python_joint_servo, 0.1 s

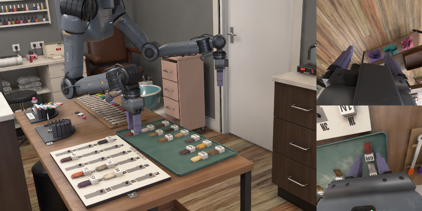R joints -16 -7 30 125 7 -109 -76, 273 -409 31, 0 0 -100, -62 78 0, 41. L joints 34 -3 -7 67 5 -101 3, 614 183 56, 0 0 -100, 0 -100 0, 94. Torso joints 544. Base. Camera 573 -1651 511, -15 94 -30, 99 14 -7
right.servo_j([-0.274, -0.117, 0.530, 2.189, 0.117, -1.897, -1.324])
right.gripper.move(0.041)
left.servo_j([0.596, -0.058, -0.115, 1.168, 0.085, -1.767, 0.044])
left.gripper.move(0.094)
torso.move(0.544)
base.move(0.000, 0.000, 0.000)

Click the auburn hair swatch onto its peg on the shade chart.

right.servo_j([-0.277, -0.122, 0.530, 2.168, 0.117, -1.870, -1.326])
